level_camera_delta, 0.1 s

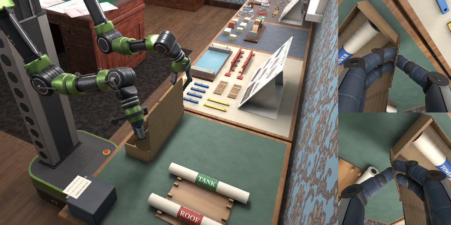R -89 695 726, 16 98 7, -35 -1 94, 0, tips 0 -6 143, 12 5 145, -12 8 145. L 70 695 1055, 5 99 -16, 95 0 32, 0, tips 0 7 143, 12 -4 145, -12 -7 146. Base. Camera 843, 1 62 78, 100 -2 0

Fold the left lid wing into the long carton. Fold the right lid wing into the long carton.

R499501510499540498500t500526483i500479488m500478488 L490501495499460498500t500474484i500521488m500522487 B500500500
